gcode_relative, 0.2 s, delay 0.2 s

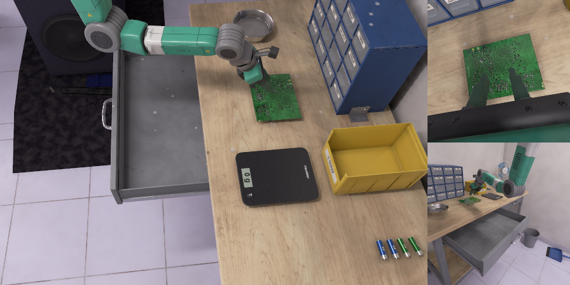R 528 -140 971, 58 0 -82, -1 -100 -1, 36. Base. Camera 249 -890 1901, 8 51 -86, 99 -11 3

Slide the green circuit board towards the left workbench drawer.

M100 (base) 33.6 0.0 -0.1
